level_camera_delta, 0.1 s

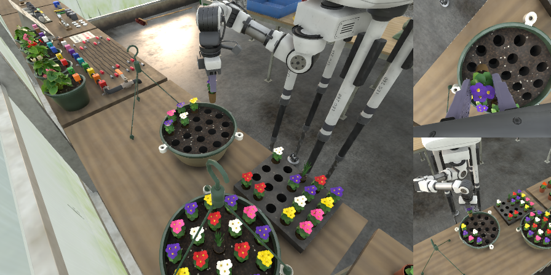R -2 449 678, 1 100 0, 14 0 -99, 33. Base. Camera 1557, -4 73 68, 100 5 0

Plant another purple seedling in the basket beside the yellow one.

R482503528500500500499 B500500500
